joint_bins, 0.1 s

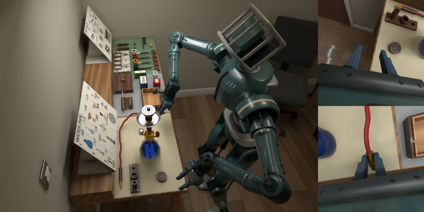R joints 88 47 -118 123 48 -64 -90, 414 -173 120, 37 1 -93, 1 -100 -1, 17. L joints 69 82 -109 136 13 -55 -93, 382 313 134, 64 3 -77, 5 -100 0, 44. Torso joints 480. Base. Camera 563 926 1291, -9 -70 -71, -99 13 0

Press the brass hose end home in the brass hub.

125 125 128 135 103 118 142 1 128 128 128 128 128 128 128 102 128 128 128 128
